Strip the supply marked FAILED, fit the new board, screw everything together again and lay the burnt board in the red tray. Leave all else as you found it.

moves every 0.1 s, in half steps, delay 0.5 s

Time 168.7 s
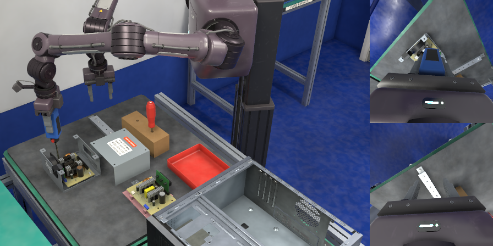C537 R424772644500600500597500525061e443671708 L395754576501600499512501599042e464663557

hold
hold
hold
hold
hold
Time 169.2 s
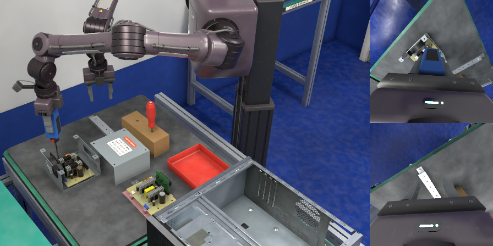C537 R424772644500600500597500525061e443671708 L395754576501600499512500599042e464663557

hold
hold
hold
hold
hold
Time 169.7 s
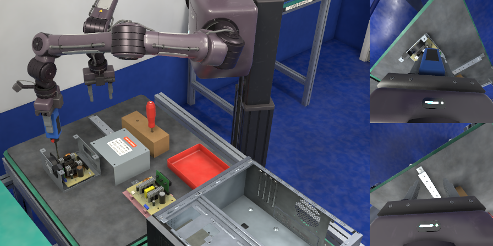C537 R424772644500600500597500525061e443671708 L395754576501600499512500599042e464663556

hold
hold
hold
hold
hold
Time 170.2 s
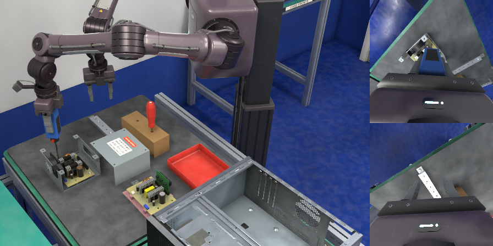C537 R424772644500600500597500525061e443671708 L395754576501600499512500599042e464663556

hold
hold
hold
hold
hold
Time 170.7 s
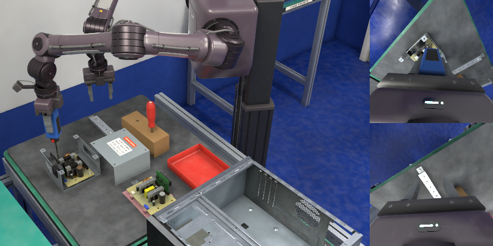C537 R424772644500600500597500525061e443671708 L395754576501600499512500599042e464663556

hold
hold
hold
hold
hold
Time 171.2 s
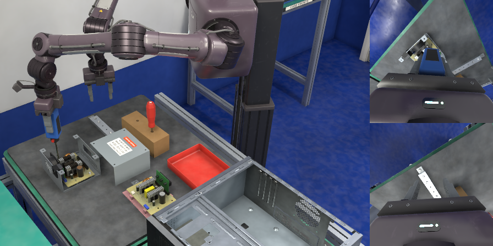C537 R424772644500600500597500525061e443671708 L395754576501600499512500599042e464663556

hold
hold
hold
hold
hold
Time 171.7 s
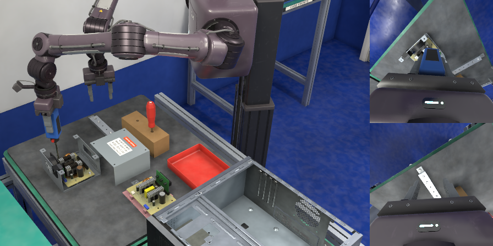C537 R424772644500600500597500525061e443671708 L395754576501600499512500599042e464663556

hold
hold
hold
hold
hold
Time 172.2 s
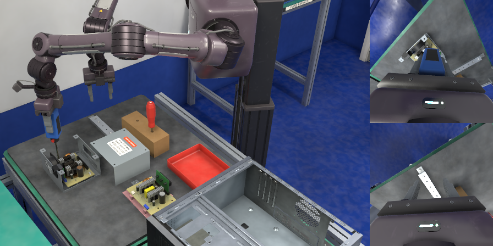C537 R424772644500600500597500525061e443671708 L395754576501600499512500599042e464663556

hold
hold
hold
hold
hold
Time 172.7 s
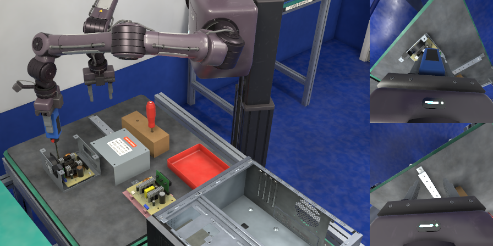C537 R424772644500600500597500525061e443671708 L395754576501600499512500599042e464663556

hold
hold
hold
hold
hold
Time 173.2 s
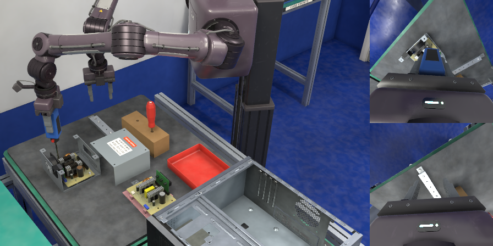C537 R424772644500600500597500525061e443671708 L395754576501600499512500599042e464663556

R488496514500494500500 L502506500
R474492532500488500500 L502498500
R459492549500480500500 L502496500500508502500e500494504
R451494561500474500500 L504492500500516502500e500488508
R445496569500472500500 L504482500500514502500e500490508
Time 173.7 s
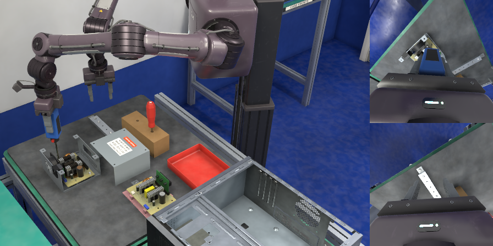C537 R424772644500600500597500525061e443671708 L395754576501600499512500599042e464663556

R443498571500472500500 L504466502
R443498567500472502500 L504446500
R449500561500474502500 L506434500
R463504547500480500500 L506428500
R476508532500486500500 L510432504
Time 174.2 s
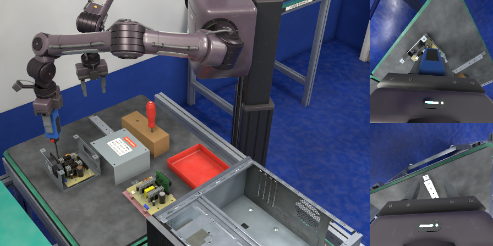C537 R414771655500600500591500541061e446669715 L395753576501600500520500598042e465661556

R488506516 L524446512498506500500
L546464525498512500500
R504498500 L567478537500518500500e524472474
L585486547502522500500e528474468
L591492553502524500500e526480472
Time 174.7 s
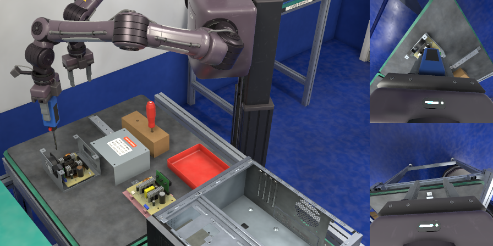C537 R400772671501600500580500560061e447668719 L395738576500600500521500598042e468653557

L593496555500524498500e524474486
L593500555500524498500e522476492
L593502555500526498500e516486492
L593504555500526500500e510494494
L591504555500524500500e504494498
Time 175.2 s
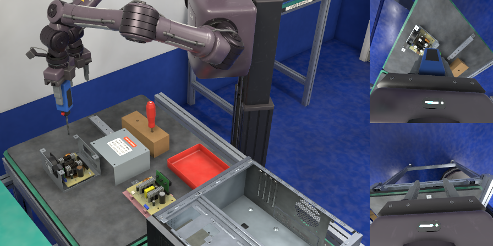C537 R399772672500600500579500562061e447668719 L411731586500600499535501594042e476645549

L591506555500524498500e498496506
L591508555502524498500e496496510
L585510551502524498500e494496514
L575510545500522500500e490498520
L556510533500514500500e488502518
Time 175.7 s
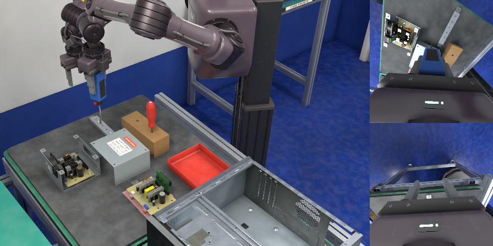C537 R398772672500600500579500562061e447668719 L436732601499600499557502582042e481640546

L536508521500508498500e490502514
L518504508
L508500502500502500500
hold
hold
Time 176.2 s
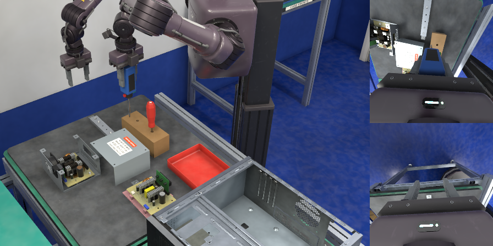C537 R399773672500600500579500562061e447668719 L457735615500600499573501568042e480639550

hold
hold
hold
hold
hold
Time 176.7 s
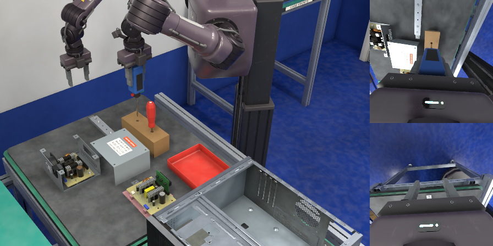C537 R399773672500600500579500562061e447668719 L461736617500600499575501566042e479639551

R504498498 L500498498
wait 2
R502498498
hold
L502498500
L502510500
L502524502
L502528502
L502528500
L504532498
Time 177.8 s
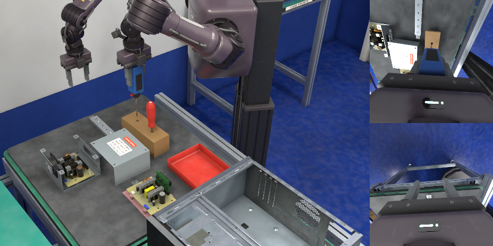C537 R399772672500600500579500562061e447668718 L460736617500600499575501566042e479640551

L504538498
L502546498e482522510
L502550498e480524512
L502540498e484522508
L502528500e488516506
